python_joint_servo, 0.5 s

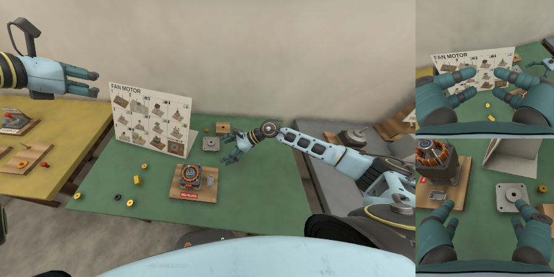R joints 32 61 -53 104 -80 50 -149, 455 -151 899, 15 70 -70, 98 -20 0, 102, tips 19 -59 131, 19 59 131, -19 59 131, -19 -59 131. L joints 44 48 -5 119 -107 88 -85, 525 225 1236, 67 -47 -57, -58 -82 0, 24, tips 19 20 109, 19 -20 109, -19 -20 109, -19 20 109. Torso joints 749. Base. Camera 128 -13 1441, 60 -10 -79, -17 -99 0
right.servo_j([0.563, 1.058, -0.928, 1.811, -1.391, 0.870, -2.599])
right.gripper.move(0.102)
right.move_thumb(0.019, -0.059, 0.131)
right.move_index(0.019, 0.059, 0.131)
right.move_middle(-0.019, 0.059, 0.131)
right.move_ring(-0.019, -0.059, 0.131)
left.servo_j([0.769, 0.841, -0.092, 2.083, -1.862, 1.532, -1.481])
left.gripper.move(0.024)
left.move_thumb(0.019, 0.020, 0.109)
left.move_index(0.019, -0.020, 0.109)
left.move_middle(-0.019, -0.020, 0.109)
left.move_ring(-0.019, 0.020, 0.109)
torso.move(0.749)
base.move(0.000, 0.000, 0.000)

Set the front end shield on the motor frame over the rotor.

right.servo_j([0.554, 1.077, -0.926, 1.837, -1.391, 0.858, -2.594])
right.gripper.move(0.101)
right.move_thumb(0.019, -0.058, 0.131)
right.move_index(0.019, 0.058, 0.131)
right.move_middle(-0.019, 0.058, 0.131)
right.move_ring(-0.019, -0.058, 0.131)
left.servo_j([0.761, 0.848, -0.076, 2.106, -1.853, 1.538, -1.469])
left.move_ring(-0.019, 0.021, 0.109)
base.move(0.079, 0.007, 0.000)
